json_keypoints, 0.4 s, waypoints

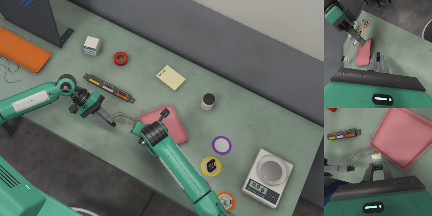R 556 -93 82, 26 34 -90, 15 -94 -31, 27. L 535 42 79, -4 -86 -50, -46 46 -76, 9. Camera 64 -341 1494, 40 15 -91, 48 -88 6
{"right": {"points": [525.6, -134.3, 190.4, 552.6, -71.1, 89.2, 559.9, -115.1, 74.6]}, "left": {"points": [539.8, 146.0, 139.5, 528.1, 49.3, 68.0, 541.7, 35.7, 90.2]}}

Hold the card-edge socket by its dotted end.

{"right": {"points": [583.6, -151.7, 182.0, 618.1, -130.7, 68.5, 621.9, -151.4, 67.8]}, "left": {"points": [543.0, 152.9, 129.9, 525.8, 46.2, 76.9, 539.8, 39.3, 90.2]}}
